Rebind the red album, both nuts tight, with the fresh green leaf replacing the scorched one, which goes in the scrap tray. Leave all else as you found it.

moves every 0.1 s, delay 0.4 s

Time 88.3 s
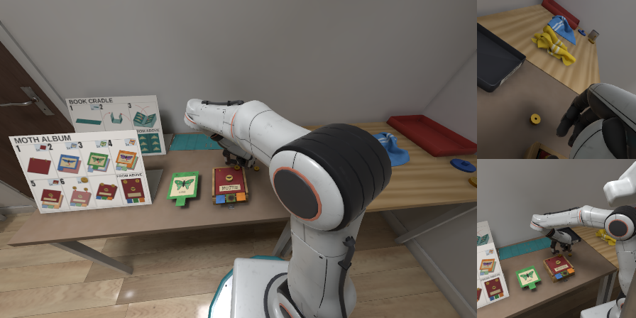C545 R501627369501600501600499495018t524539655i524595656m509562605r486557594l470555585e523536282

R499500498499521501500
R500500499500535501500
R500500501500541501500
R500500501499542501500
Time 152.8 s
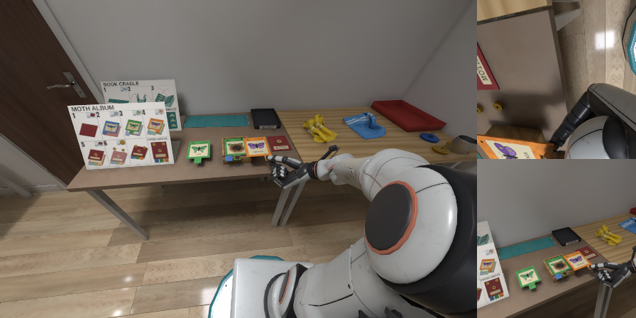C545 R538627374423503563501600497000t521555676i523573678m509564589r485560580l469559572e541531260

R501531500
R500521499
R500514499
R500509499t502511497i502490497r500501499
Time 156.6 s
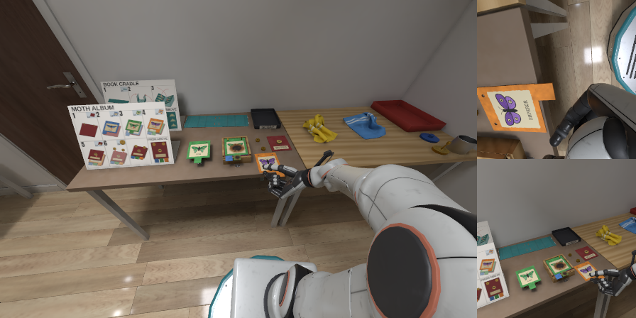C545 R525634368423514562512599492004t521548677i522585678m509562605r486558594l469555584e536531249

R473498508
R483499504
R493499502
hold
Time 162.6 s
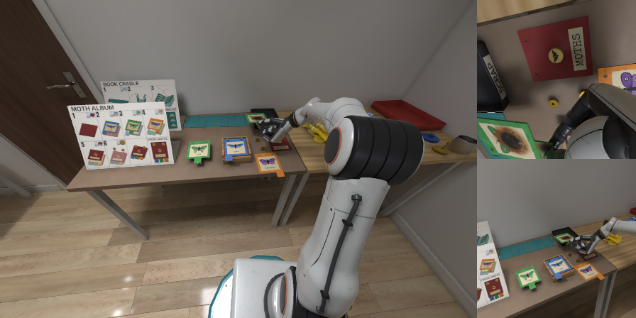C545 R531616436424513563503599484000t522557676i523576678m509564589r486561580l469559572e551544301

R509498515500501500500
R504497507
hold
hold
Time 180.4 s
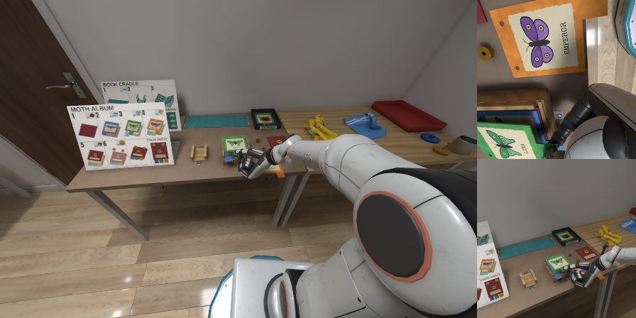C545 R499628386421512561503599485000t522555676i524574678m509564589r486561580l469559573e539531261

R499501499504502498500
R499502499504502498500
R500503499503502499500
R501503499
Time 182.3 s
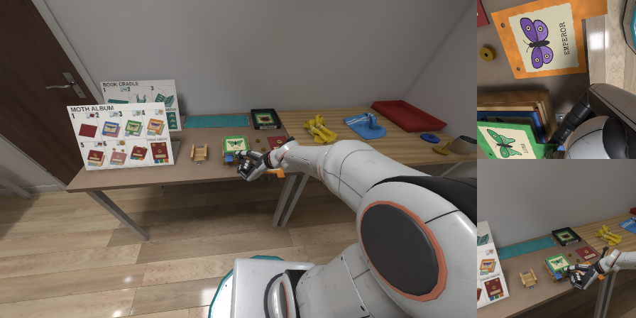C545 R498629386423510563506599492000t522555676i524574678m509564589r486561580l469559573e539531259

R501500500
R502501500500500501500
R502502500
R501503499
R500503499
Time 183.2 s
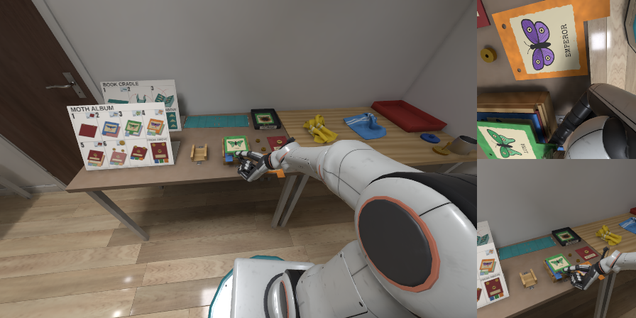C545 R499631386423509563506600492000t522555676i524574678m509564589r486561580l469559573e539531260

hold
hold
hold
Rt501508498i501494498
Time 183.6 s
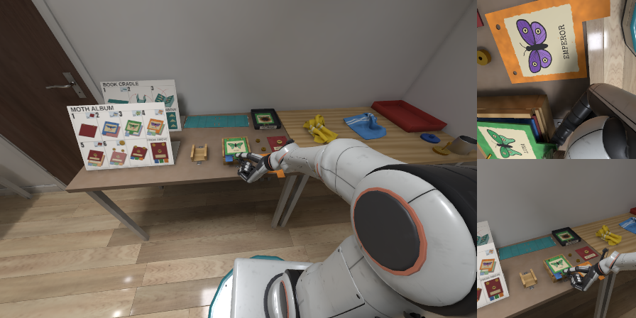C545 R499633386423511563506599490000t522555676i524574678m509564589r486561580l469559573e539531262

R500499499t500499500i500499500
Ri500501500
Rt500499500i500502500
Rt500499500i500502500
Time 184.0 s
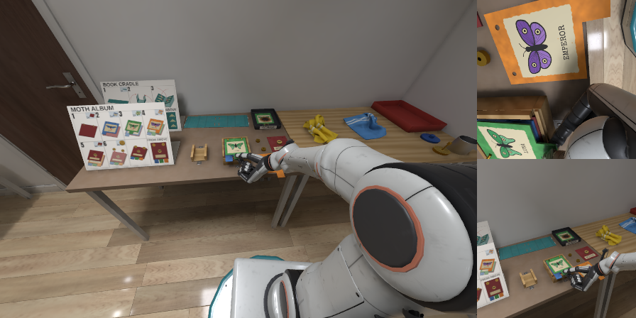C545 R499634386423511563506599490000t522555677i524574678m509564589r486561580l469559573e539531262

Rt500498500i499503500
Rt500493499i499511499m500498504r500497504l500499502
Rt500495499i499510499m500497506r500496505l501497508
Rt500498500i499507500m500499510r500498509l500499506
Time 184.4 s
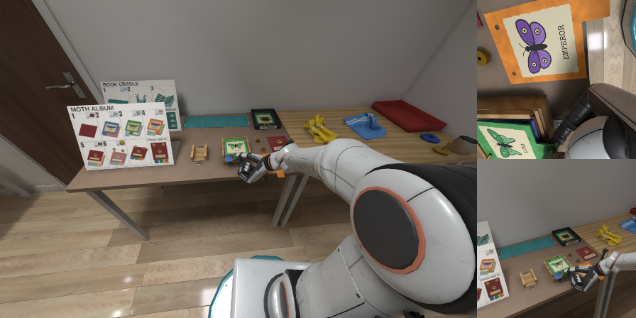C545 R499633386423511563506599490000t522552677i524576679m509564589r486561580l469559573e539531262

Ri499504501m500500506r500500506l501499503
R501501497i499504502m500500504r500500503l501500502
R501501492m500500503r500500503l501500502
R502499487500500499500m500500503r500500503l500500502
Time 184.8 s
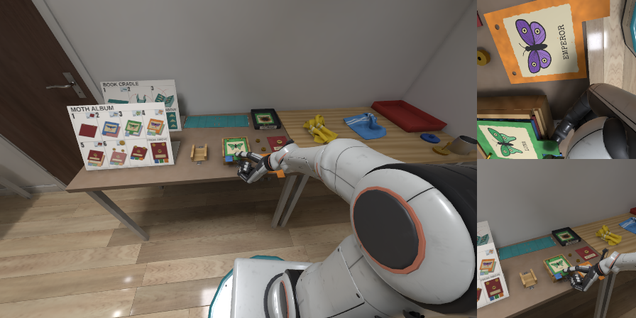C545 R499633386423511563506599490003t522547676i523583677m509561596r486557586l469557579e539531262

R502496482501500497500i500499500m500500503r500500503l500500502
R502494482501500496500t499500500i500498499m500500503r500500503l500500502
R502494484501499497500m500500503r500499502l501500502
R501495490501499498500
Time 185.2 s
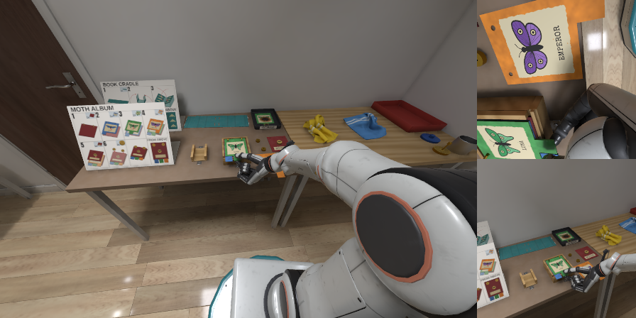C545 R499634382423511563506599490005t522548677i522587679m509561602r486558591l469557581e539531259

Rl501499501
R500499499l500499501
Rl500499501
hold
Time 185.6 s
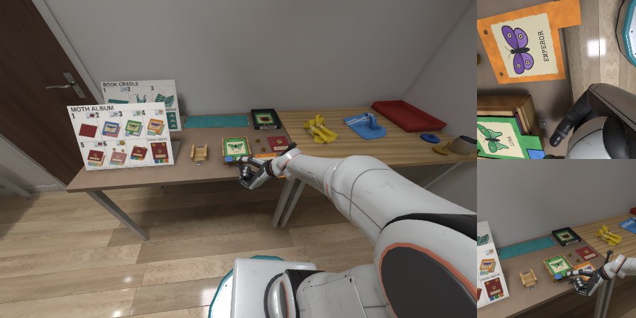C545 R500632376423514563511599492004t521548677i522585678m509561605r486557594l470557583e539531250

R506500498
R515500494
R527501490
R538502487
R544502486501500501500
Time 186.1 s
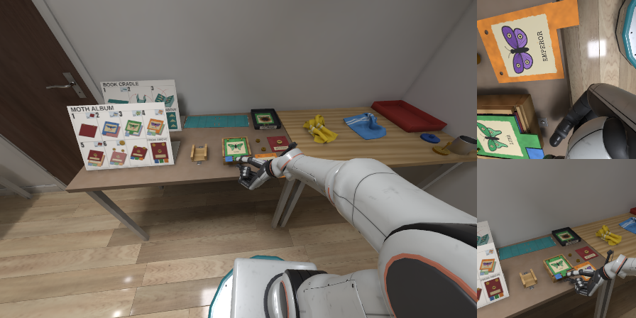C545 R500632376423514563511599492004t521548677i522585678m509561605r486557594l470555584e539531249

R547502485
R547503484
R546503485501500501500
R545507485
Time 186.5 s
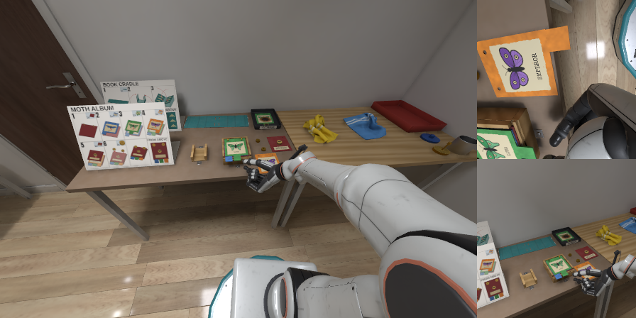C545 R513632371423514563511599492004t521548677i522585678m509561605r486557594l470555584e537531247

R544513486
R540518488
R533522490
R524521493
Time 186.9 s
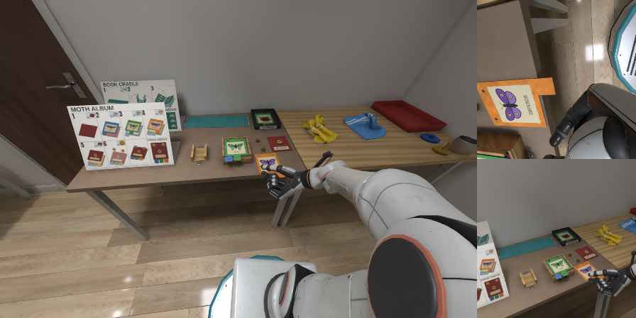C545 R533633364423512563509599493004t521548677i522585678m509561605r486557594l470555584e536531251

R515515496
R508509498
hold
hold
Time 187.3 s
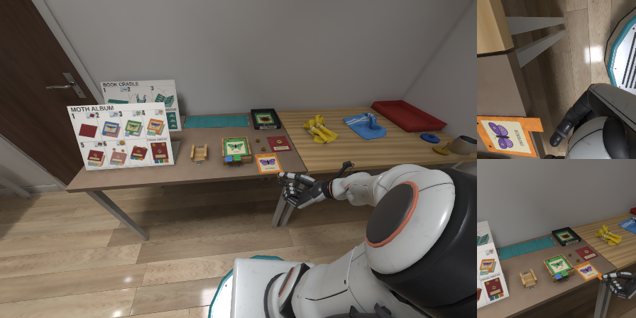C545 R549641359423511562509599493004t521548677i522585678m509561605r486557594l470555584e543531261

R500500500500500500500
hold
hold
R498503509
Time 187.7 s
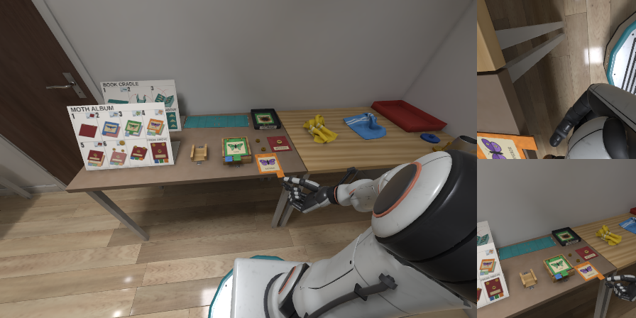C545 R552645358423511563509599493004t521548677i522585678m509561605r486557594l470555584e545531263

R496506518
R496506520
R498503517500500500500
R499501514
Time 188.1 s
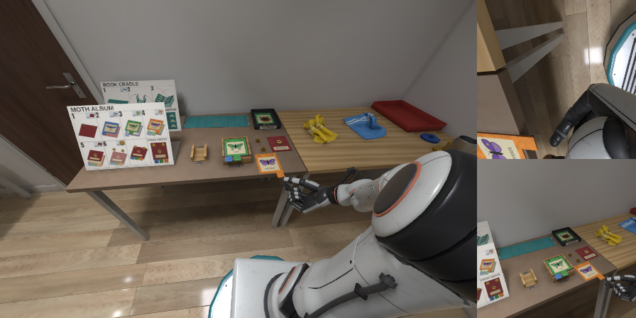C544 R552645359423511563509599494004t521548677i522585678m509561605r486557594l470555584e546531264

R499500511
R499500506
hold
hold
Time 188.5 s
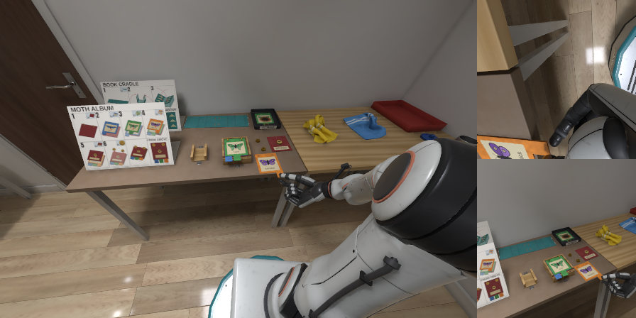C545 R550647367422511562509599494004t521548677i522585678m509561605r486557594l470555584e550532270

Rt500503500i500498500
Rt500505500i500496500
R500499500t500505500i500496500
Rt500505500i500496500
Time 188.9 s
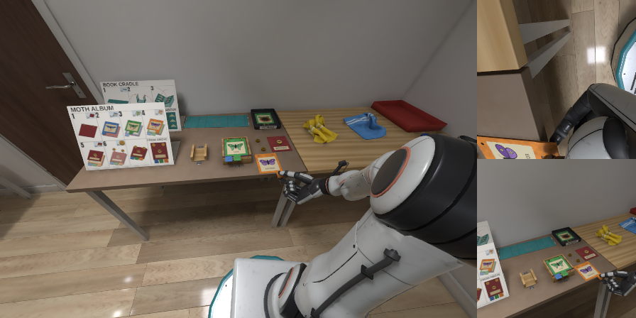C545 R550647369423511562509599493004t521548677i522585678m509561605r486557594l470555584e550532271

Rt500505500i500496500
Rt500505500i500495500
Rt500502500i501495500
hold
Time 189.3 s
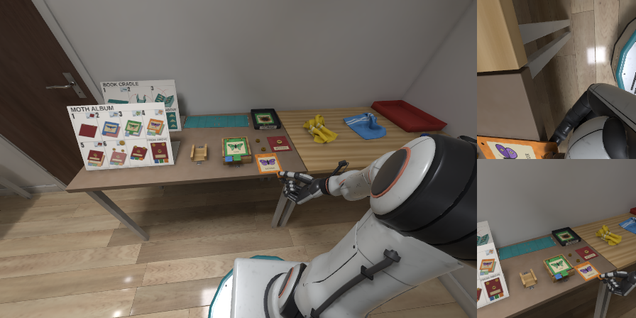C545 R550647369423511562509599493000t521553677i523581678m509561605r486557594l470555584e550532271

Rt501506498i501495498m500500499r500500499l501500499
Rt501512496i501491496m500500496r500500496l501501496
Rt501515495i502488495m500499495
Rm500500495r500500496l501501496
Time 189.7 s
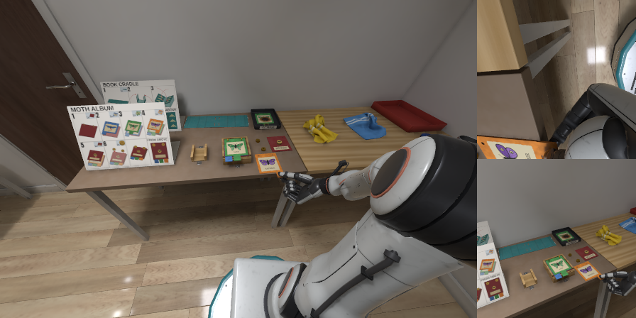C545 R550647369423511562509599493000t521555677i523577679m509561605r486557594l470555584e550532271

Ri502487495m500500495r500500496l501501497
Rm500500495r500500496l501501497
Rm500500496r500501496l500501497
Rm500500496r500501496l500500497
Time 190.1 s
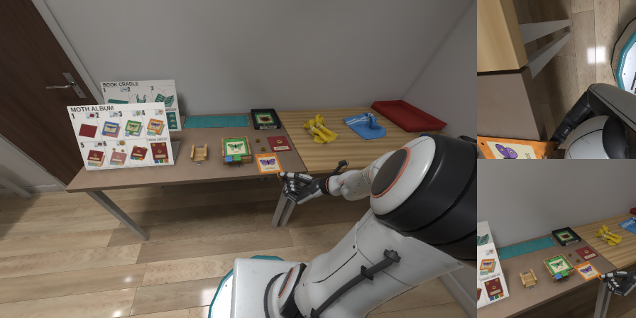C545 R550647369423511562509599493000t521557677i523576678m509561600r486557590l470556580e550532271

Rm500500496r500501496l500501497
Rm500500496r499501496l500501497
R501500499
Rm500502498r499502498l500501498
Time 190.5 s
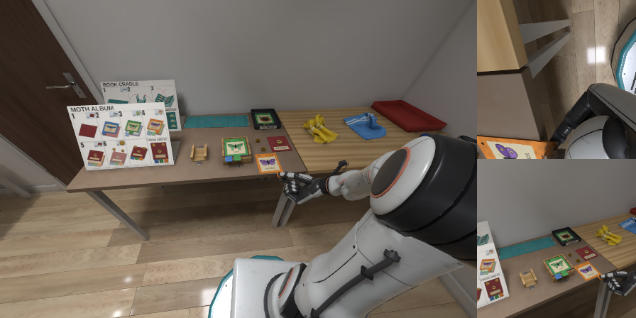C545 R550647369423511562509599493000t521557677i523576678m509561595r486557585l470558576e550532271

hold
hold
R500499500502500502500i502488496m500501499r500502499
R500497500504500504500
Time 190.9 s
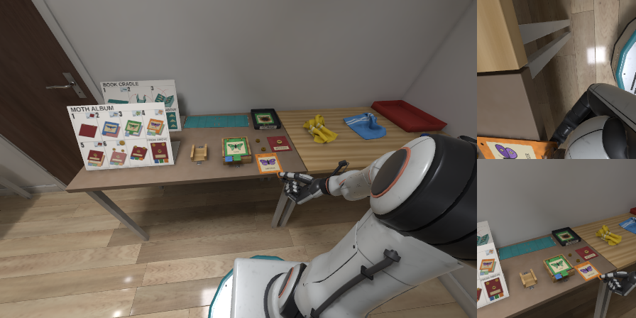C545 R550647369423511562509599493000t521557677i523576678m509563590r486559580l469559573e550532271

R500494499504500505500
R500491499504500506500
R500486499504500505500
R500482500503499504500
R500487500502499502500
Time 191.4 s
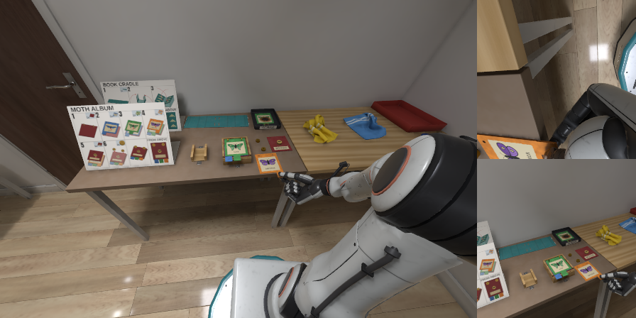C545 R550646369422506563505600497000t521557677i523576678m509564589r486561580l469559572e551533272

hold
R500499500
hold
R500497499
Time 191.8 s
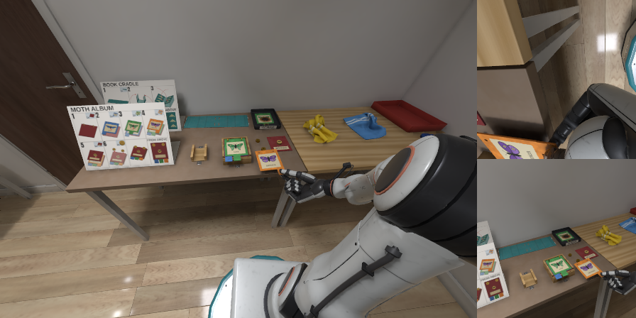C545 R550640369422498562498600501000t521557677i523576678m509564589r486561580l469559572e551533271

R500488499
R498477500
R492467503
R483463506500500500500
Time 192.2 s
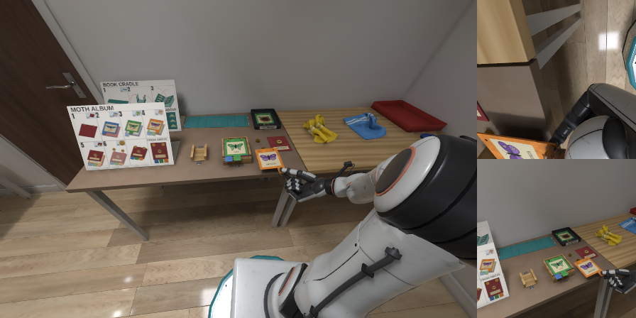C545 R550639369422497562498600502000t521557677i523576678m509564589r486561580l469559572e551533270

R470476512499500500500
R459492517499500501500
R454499519498500501500
R452500519498501501500
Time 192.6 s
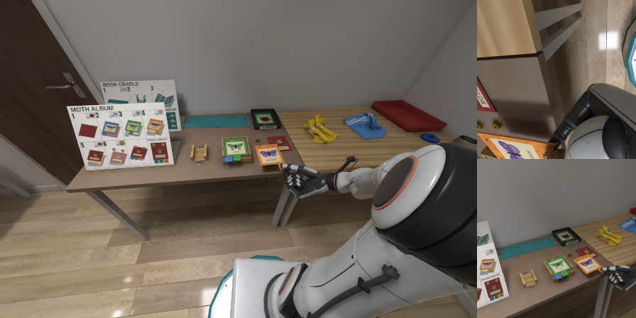C545 R548628370422498563498600502000t521557677i523576678m509564589r486561580l469559572e543531261

R453500518498501501500
R456501517
R463503515498500500500
R471505511
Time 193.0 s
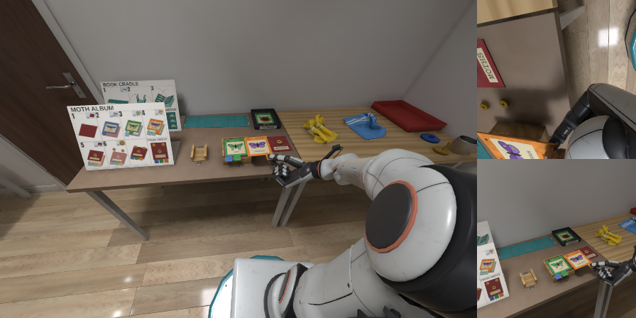C545 R530624378422499563498600499000t521557677i523576678m509564589r486561580l469559572e540531258

R483508506
R493510502
R499507500
hold
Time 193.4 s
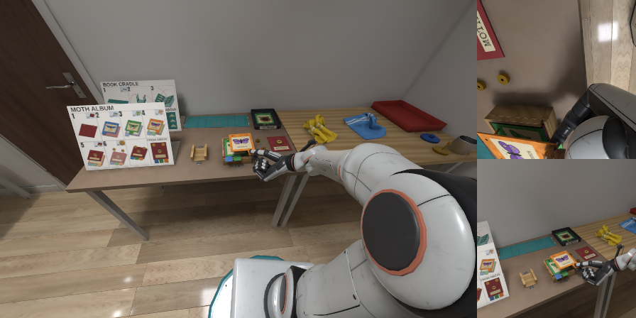C545 R512625385423500563497600496000t521557677i523576678m509564589r486561580l469559572e540531260

hold
R499502501499501500500
R498504502
R498504501500501500500
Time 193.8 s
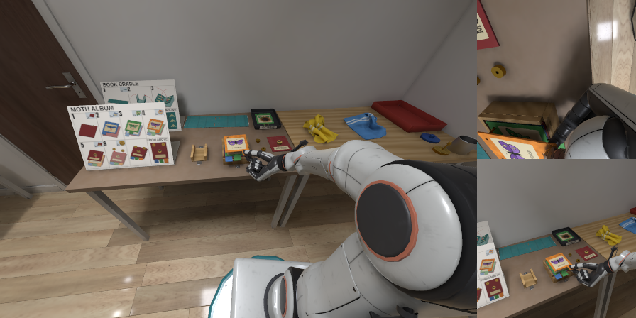C545 R509628386423500563497600496000t521557677i523576678m509564589r486561580l469559572e540531262

R500504500500501500500
R501503499
R501504500499500500500
R500505500498500500500
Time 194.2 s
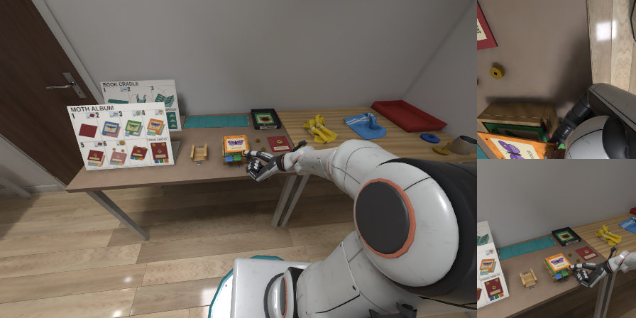C545 R508629387423501564497600495000t521557677i523576678m509564589r486561580l469559572e540531263

R500504500498500500500
R501502499
R501501500499500500500
R500500500
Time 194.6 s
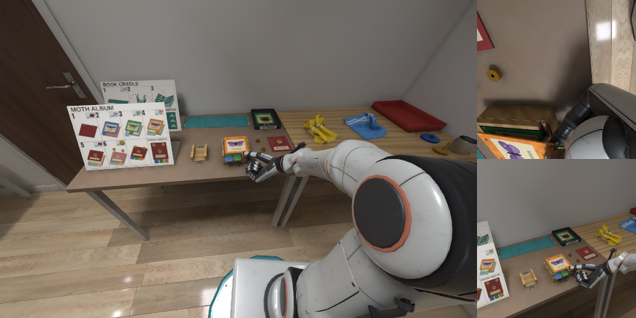C545 R508631387424502565498600494000t521557677i523576678m509564589r486561580l469559572e541531265

Rt502514495
hold
Rt502510497i502491497
Rt501503499i501497499
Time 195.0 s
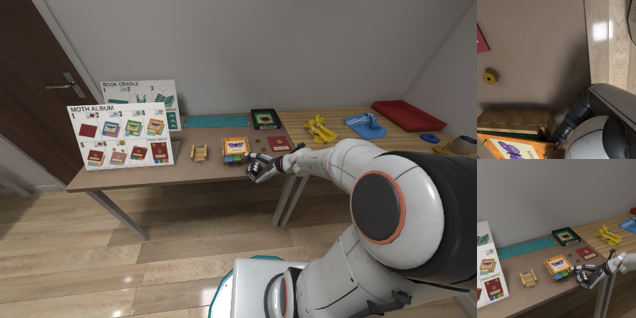C545 R508632387424503565498600492000t521557677i523576678m509564589r486561580l469559572e541531266

R501499499t500499500i500501500
Rt499499500i499501500
Rt499498500i499502500
R500500499t500498500i500502500
Rt500494500i499506500m500499502r500499502l500499502
Rt500494500i499507500m500501505r500496505
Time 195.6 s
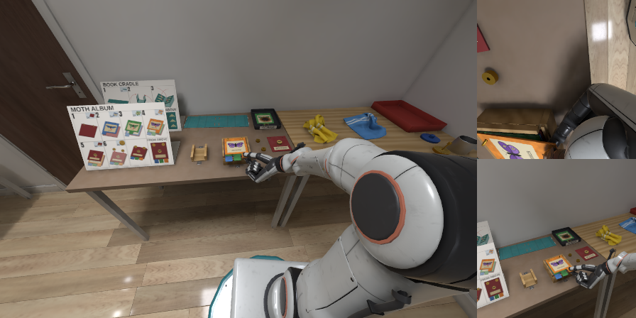C545 R508632387424503565498600492000t521556677i523578678m509564589r486561580l469559572e541531265

Rm500500507r500497509l501497507
Rm500496508r500499506l501498504
Rm499498509r500500504l502497505
R501500495r500500503l501498504
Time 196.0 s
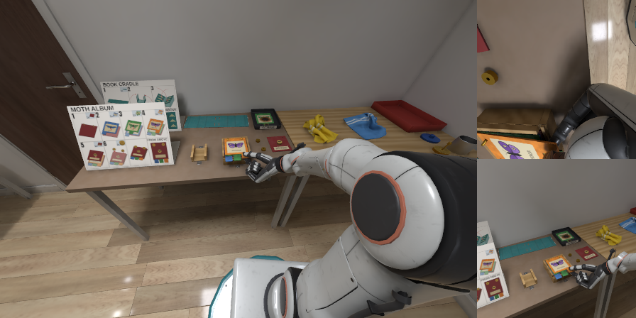C545 R508632387424503565498600492001t521550677i523582678m510564592r486559582l469558574e541531265

R501499490m499501505
R502493487500500498500m500500503r500500503l500500503
R502485486500499495500r500500503
R502476485500499493500r500500503l500501502
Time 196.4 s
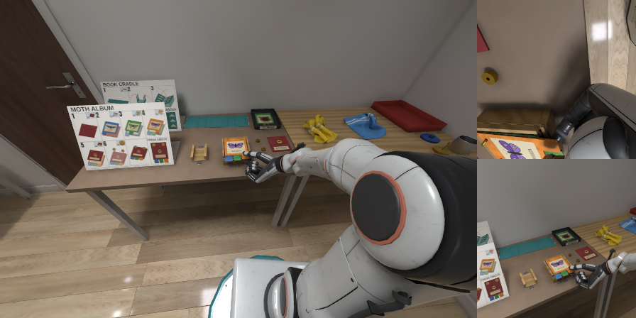C545 R508633386424503565498600492004t521549677i522586678m509562602r486557589l470555580e541531265

R501470486499498492500
R501474490499498493500l500501501
R500484495500499495500
R500492498
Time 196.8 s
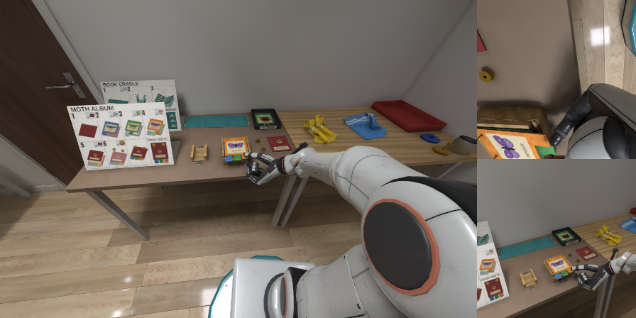C545 R509627380424508564504600492004t521548677i522586678m509562605r486557593l470555583e539531253

hold
hold
hold
Rt500498500i499503501
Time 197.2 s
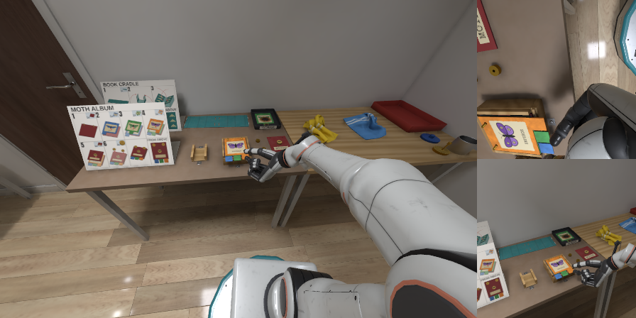C545 R509620377424515563512599491004t521548677i522586678m509562605r486557594l469556584e537532244

Rt500485503i499518504
Rt500462504i498540503
Rt500449500i498552497
Rt501453495i501543494
hold
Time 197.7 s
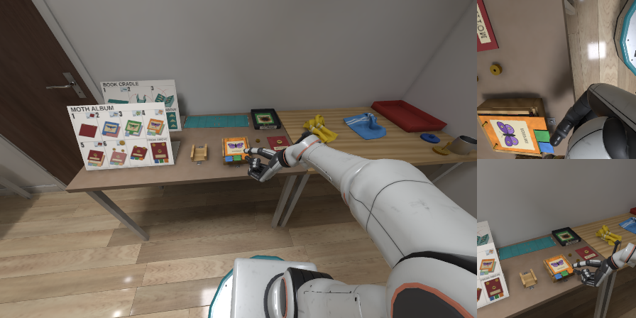C545 R509620377423514563512599492006t521547677i522588679m509562605r486557594l469556584e537532244

hold
Rt500496499
hold
R502499499499499498500t500510501i500495501
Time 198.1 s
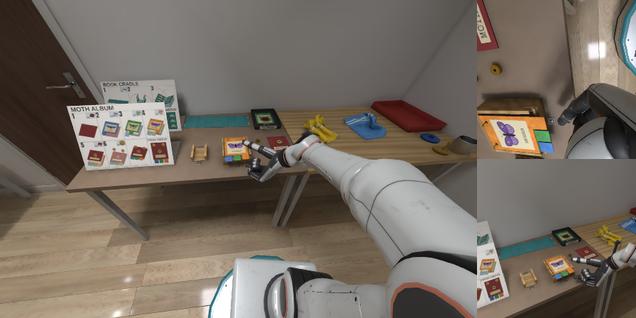C545 R509620377423514563512599492090t521492677i521645677m509562605r486557594l469556584e537532244

R504497499498497495500t500512502i500489502
R507495500497496491500t500511501i500487502
R510495500496494487500t500510500i500486501
R512494500495493484500t500509500i500488500
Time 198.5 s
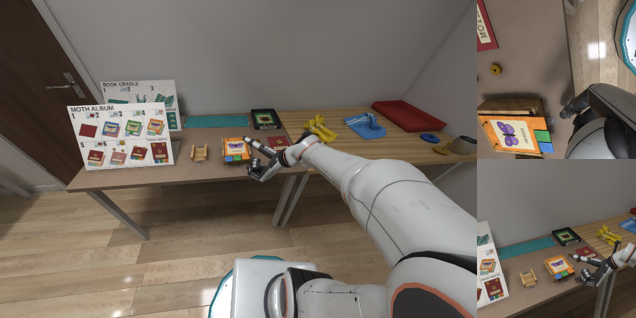C545 R509620377423515563512599491099t521484675i522648676m509562605r486557594l469556584e537532244

R512495501495493484500t500510500i500490500
R512495501495493484500t500511500i500490500
R512496501495493484500t500510500i500489500
R511496501495493484500t500509499i500490499
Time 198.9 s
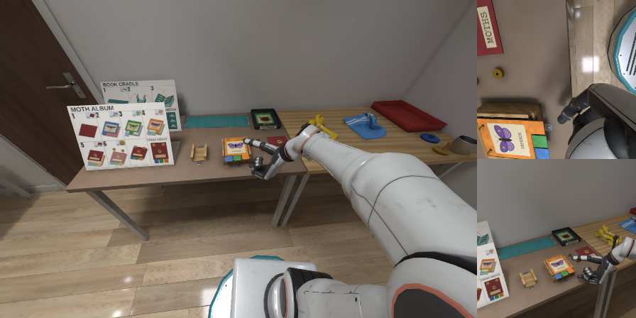C545 R513619376422530556528595488074t522501677i522631679m509562605r486557594l469556584e538532245

R511496501495493484500t500508499i499489491
R511497500495493484500t500509494i500488483
R511497500496493484500t500510488i502489481
R510498500496493484500t500509484i502490487
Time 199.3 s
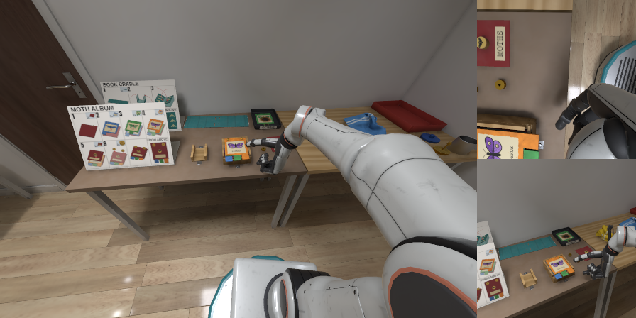C545 R518618376427552544552584486055t522513677i522617678m509562605r486557594l470556584e539531248

R511499500495493484500t500503491i501497495
R513500500495493484500t501505490i500498499
R517501500495492484500t501505493i500498500
R519502499495493484500
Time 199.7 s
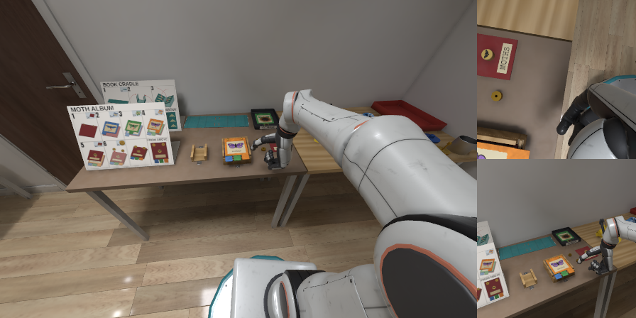C545 R524618375438571533571569487033t522527668i523601659m509562605r486557594l470556584e539531253

R520504499495493484500t501503499
R520506499495493483500t501502500
R519507499495493483500t501503500
R519508498495493484500
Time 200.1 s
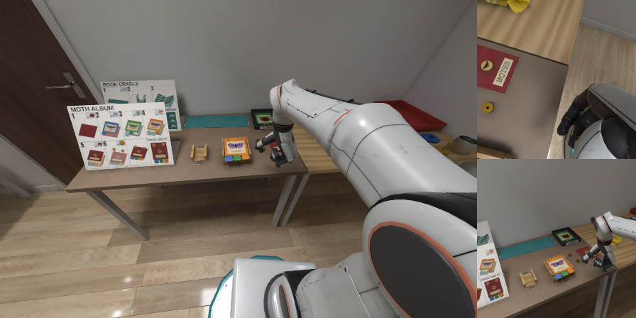C545 R531618375453586521587549492025t523533655i524597657m509562605r486557594l470556584e539531258

R519509498495493484500
R519509498495493484500
R517509498496494485500
R514507498497495488500
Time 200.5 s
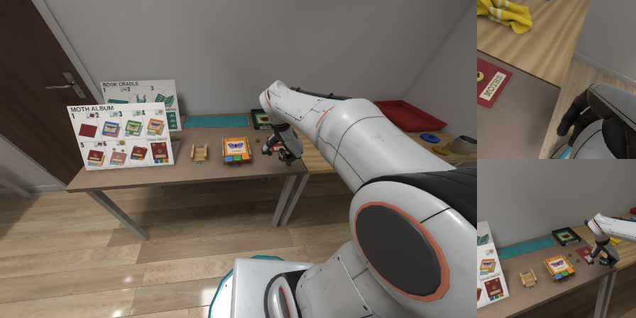C545 R541621374474596510596526499022t524536655i524596656m509562605r486557594l470556584e538531262

R509505499498497492500
R505503499499499496500
hold
R501500499500500499500
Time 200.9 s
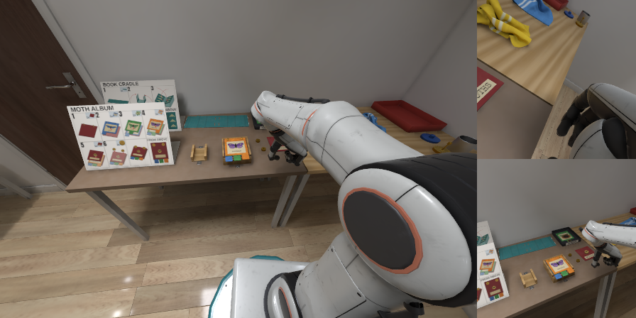C545 R550625372495600502600505508021t524537654i524596656m509562605r486557594l470556584e538531266

hold
R500499500
R500499500 B503500500
B513499500
